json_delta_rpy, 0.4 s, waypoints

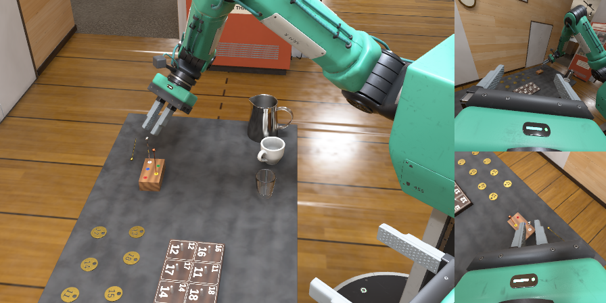R 367 -651 128, 70 -5 -71, 6 -99 13, 20. L 611 24 406, -7 -100 -7, -100 7 -3, 110. Camera 966 166 830, -57 -54 -61, -69 72 1

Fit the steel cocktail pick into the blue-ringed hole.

{"right": {"position": {"x": 12.6, "y": -0.4, "z": -15.8}}, "left": {"position": {"x": -0.3, "y": 0.1, "z": 0.2}, "rotation": {"roll": -0.1, "pitch": -0.1, "yaw": 0.0}}}
